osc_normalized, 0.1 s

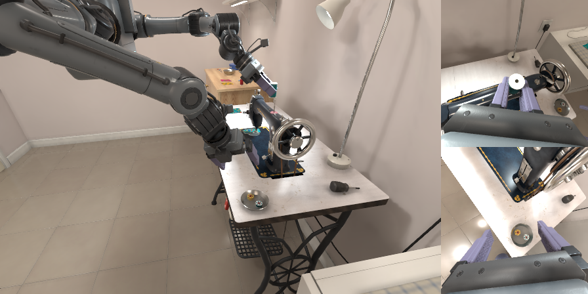R 405 -430 892, 46 30 -83, 85 -43 32, 94. L 581 -209 1030, 65 -35 -67, -48 -88 0, 25. Base. Camera 276 -932 1238, 13 86 -50, 98 -17 -3

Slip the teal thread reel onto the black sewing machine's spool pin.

[0.000, 0.000, 0.000, 0.000, 0.000, 0.000, -1.00, 0.014, -0.010, -0.001, 0.000, 0.000, 0.000, 1.00, 0.000, 0.000, 0.000]
